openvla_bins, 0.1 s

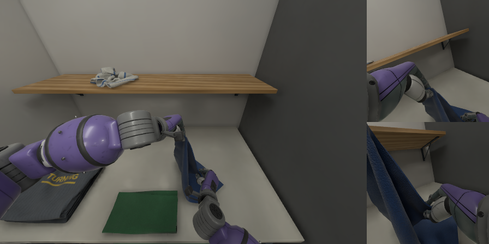R 69 243 562, -38 18 91, 76 -50 41, 0, tips 16 45 123, 24 55 125, 4 52 124, -12 49 122. L -3 56 452, 33 62 71, -14 77 -62, 0, tips 15 -41 124, 16 -56 125, 4 -53 124, -12 -49 122. Base. Head 0 34. Camera 1452, 0 -83 -56

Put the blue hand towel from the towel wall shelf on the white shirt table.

131 124 126 129 129 123 0 128 128 128 128 128 128 128 128 128 128 128 128 127 126 128 130 127 128 0 128 128 128 128 128 128 128 128 128 128 128 128 128 128 128 128 128
